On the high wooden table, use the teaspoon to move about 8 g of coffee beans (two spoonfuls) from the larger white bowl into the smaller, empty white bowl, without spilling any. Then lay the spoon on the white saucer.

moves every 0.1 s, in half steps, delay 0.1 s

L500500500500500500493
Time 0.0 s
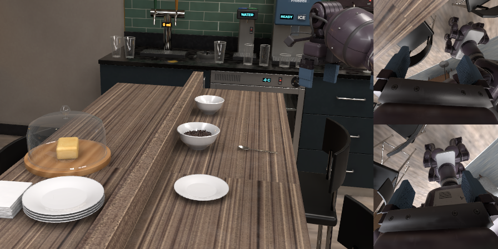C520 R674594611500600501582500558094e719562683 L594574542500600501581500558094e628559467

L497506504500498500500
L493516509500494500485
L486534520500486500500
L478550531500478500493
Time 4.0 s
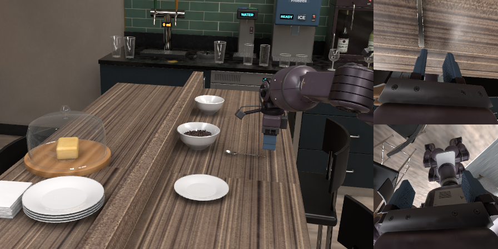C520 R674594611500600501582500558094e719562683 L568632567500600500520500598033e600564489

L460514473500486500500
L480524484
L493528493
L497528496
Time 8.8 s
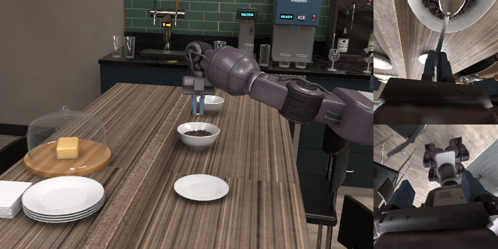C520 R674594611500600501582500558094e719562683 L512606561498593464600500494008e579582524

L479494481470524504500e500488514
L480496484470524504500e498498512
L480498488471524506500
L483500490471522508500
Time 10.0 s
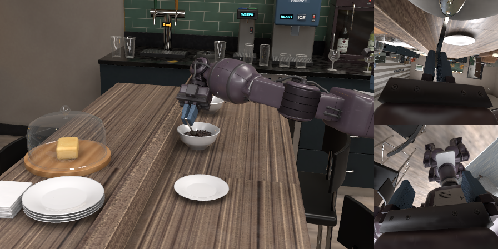C520 R674594611500600501582500558094e719562683 L506612557473570434593500462008e578583525

L504530514506500497500
L506530517509500495500
L509528519515500494500
L509526521519500493500
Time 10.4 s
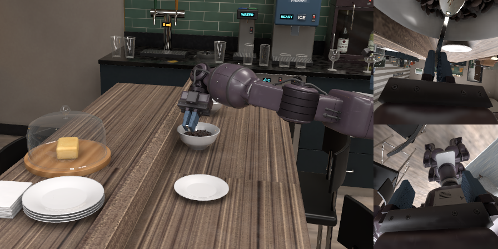C520 R674594611500600501582500558094e719562683 L507618560475575439593500462008e578584525

L509522521523500491500
L509520523527500488500
L506514517531500488500
L506510511531500488500
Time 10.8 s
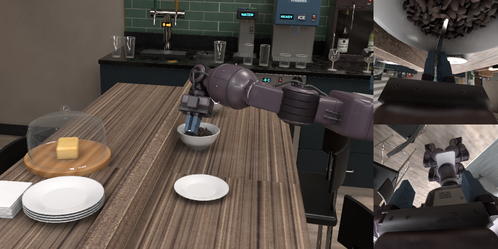C520 R674594611500600501582500558094e719562683 L509622565481587454593500462008e578585524

L503502506531500488500
L500500502531500488500
L497498492529500488500
L494496485529500488500
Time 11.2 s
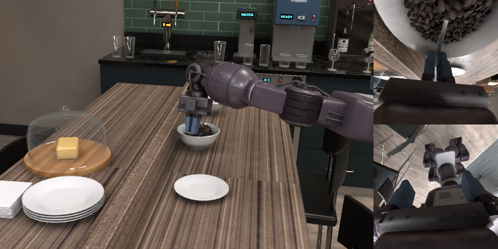C520 R674594611500600501582500558094e719562683 L509623565490596474593500462008e579584520

L491492479527500488500
L491488479525500491500
L494490483519500493500
L494492489512500496500
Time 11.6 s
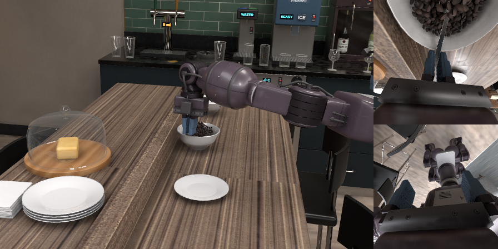C520 R674594611500600501582500558094e719562683 L507621561496600492593500462008e580583516

L497494494506500497500
hold
hold
hold
